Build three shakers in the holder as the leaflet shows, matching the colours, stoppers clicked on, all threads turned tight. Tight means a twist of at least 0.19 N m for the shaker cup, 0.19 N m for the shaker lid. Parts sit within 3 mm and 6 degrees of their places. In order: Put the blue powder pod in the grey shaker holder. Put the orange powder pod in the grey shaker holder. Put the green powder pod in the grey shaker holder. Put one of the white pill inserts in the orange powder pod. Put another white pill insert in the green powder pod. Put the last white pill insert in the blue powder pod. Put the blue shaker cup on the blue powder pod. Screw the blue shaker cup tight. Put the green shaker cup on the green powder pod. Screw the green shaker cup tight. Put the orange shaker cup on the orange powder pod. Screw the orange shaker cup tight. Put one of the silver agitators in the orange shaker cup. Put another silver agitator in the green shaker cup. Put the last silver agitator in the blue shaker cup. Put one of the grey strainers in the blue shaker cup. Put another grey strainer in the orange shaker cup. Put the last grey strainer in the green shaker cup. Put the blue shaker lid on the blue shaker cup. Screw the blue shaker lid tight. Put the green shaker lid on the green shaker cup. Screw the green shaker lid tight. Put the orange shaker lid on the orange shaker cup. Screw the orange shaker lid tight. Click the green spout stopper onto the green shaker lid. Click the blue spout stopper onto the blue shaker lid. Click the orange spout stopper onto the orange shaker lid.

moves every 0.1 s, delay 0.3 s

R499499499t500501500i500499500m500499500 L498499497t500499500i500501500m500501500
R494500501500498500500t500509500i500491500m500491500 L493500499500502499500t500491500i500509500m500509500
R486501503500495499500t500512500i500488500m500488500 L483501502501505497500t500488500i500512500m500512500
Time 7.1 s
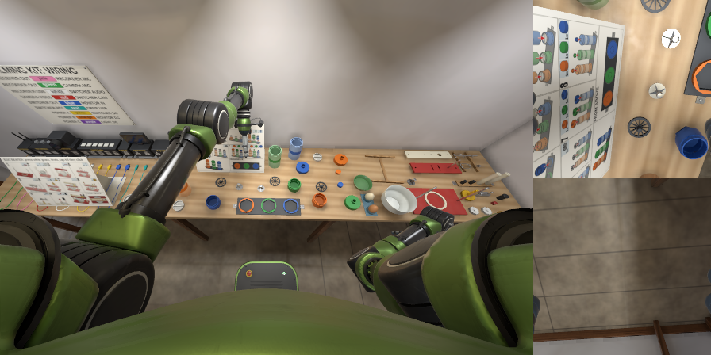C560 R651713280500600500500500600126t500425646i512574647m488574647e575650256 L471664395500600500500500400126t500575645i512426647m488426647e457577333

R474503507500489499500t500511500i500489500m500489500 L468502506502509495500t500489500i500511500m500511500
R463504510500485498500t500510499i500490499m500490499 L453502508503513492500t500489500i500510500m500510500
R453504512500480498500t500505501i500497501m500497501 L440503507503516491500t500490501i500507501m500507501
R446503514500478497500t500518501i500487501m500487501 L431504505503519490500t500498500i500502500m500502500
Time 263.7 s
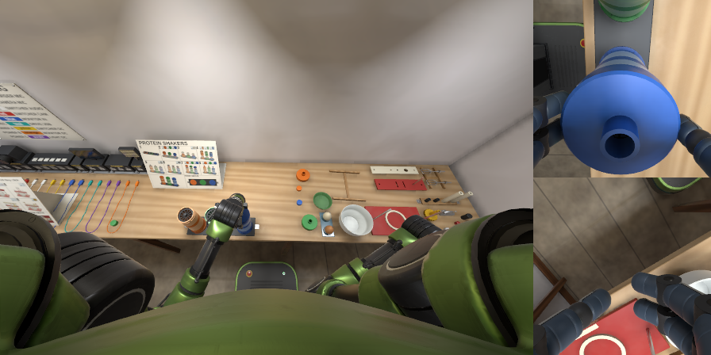C560 R626687272500600501412499548016t500483645i512516647m488516647e540653236 L467691313500600500514500599076t500546645i512453647m488453647e429649218

L500499499500496500500t500503500i500497500m500497500
L499500499500481500500t500504500i500496500m500496500
L499500499500465500500t500507500i500494500m500494500
L499500499500452500500i500496500m500497500
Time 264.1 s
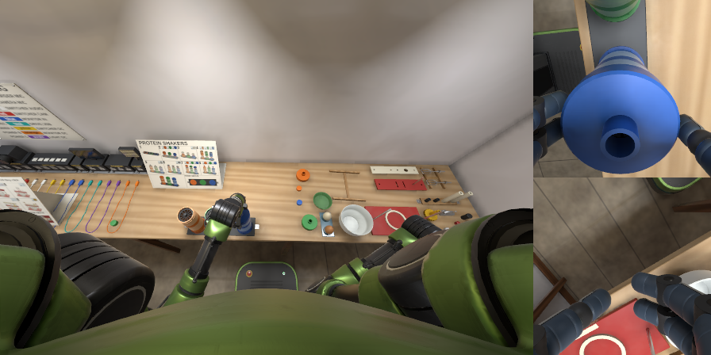C560 R626687272500600501412499548016t500483645i512516647m488516647e540653236 L467691313500600500517500599082t500549645i512450647m488450647e430649217

L499499500501445500500i500498500
L499499501501443500500t500501500
L499499500501443500500
L499499500501449500500
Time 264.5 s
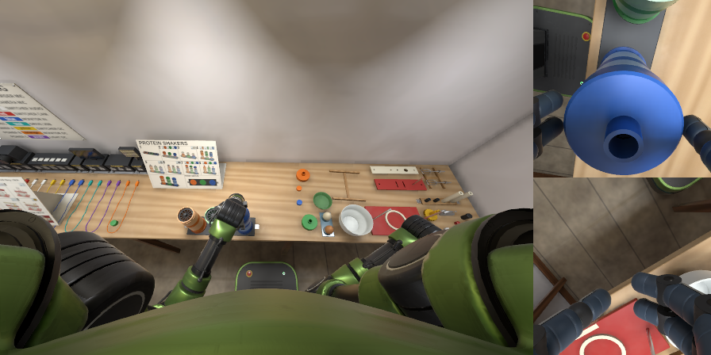C560 R626687272500600501412499548016t500483645i512516647m488516647e540653236 L467691312500600500469501595092t500555645i512446647m488446647e429650222

L500499500500457500500t500495500i500504500m500504500
L500499499500472501500t500488500i500511500m500511500
L500500499500486501500t500488500i500511500m500512500
L499500499500496501500t500498500i500501500m500501500
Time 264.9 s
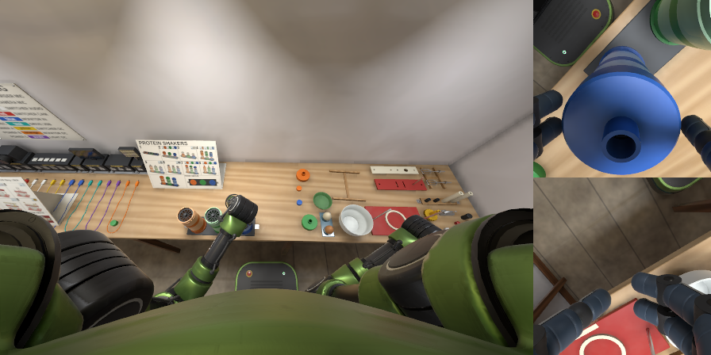C560 R626687272500600500412499548016t500483645i512516647m488516647e539653236 L466691312501600501428500570091t500554645i512447647m488447647e432652229

L499500499500504500500t500494500i500503500m500503500
L499500499500524500500t500487500i500508500m500509500
L500500499500545500500t500483499i500512500m500513500
L500500499500562500500i500512500
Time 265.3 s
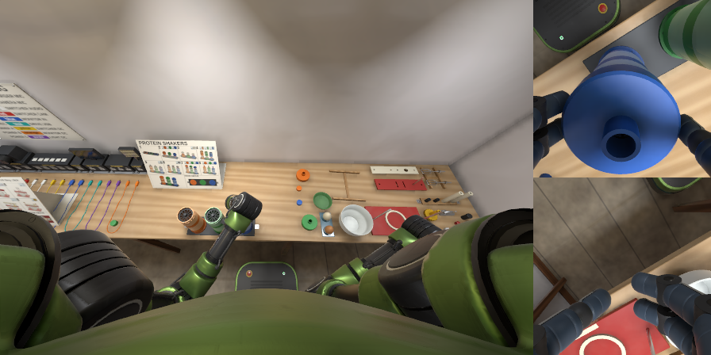C560 R626687272500600500412499548016t500483645i512516647m488516647e539653236 L466691312500600501422500562078t500548645i512452647m488452647e433653231

L501500499500569500500t500482498i500515499m500516499
L501500499501564500500
L501500500502555500500
L500499500502541499500m500515499
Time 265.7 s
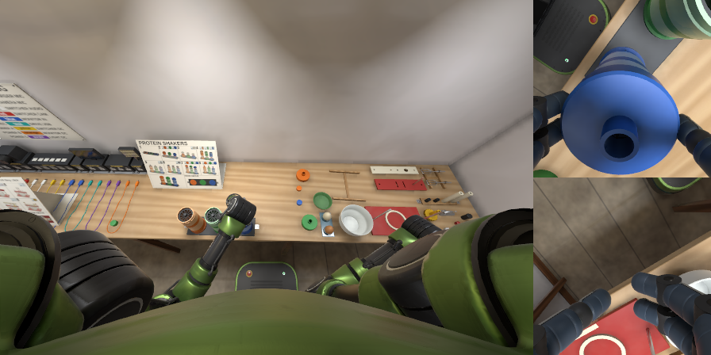C560 R626687272500600500412499548016t500483645i512516647m488516647e540653236 L467691312500600499463501593076t500546645i512453647m488453647e429651224

L500499500501529499500t500487499i500511499m500511499
Lt500496500i500504500m500504500
L500499500500507500500t500501500i500499500m500499500
L500499500500501500500t500502500i500498500m500498500
